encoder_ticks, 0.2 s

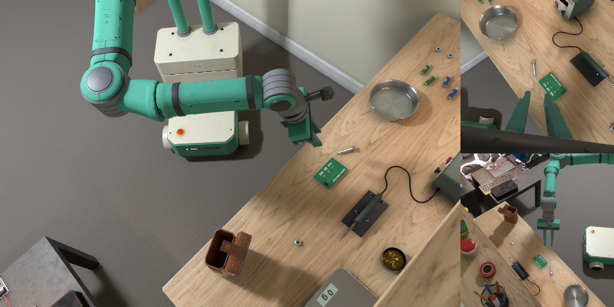R joints 5 81 -89 96 -95 70 2, 507 486 163, -7 37 -93, 100 -1 -8, 28. Camera 995 366 1064, -44 -12 -89, -1 99 -13
2110,2969,1030,3143,970,2844,2067,28

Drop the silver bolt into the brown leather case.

2073,2934,1016,3111,937,2791,1997,28
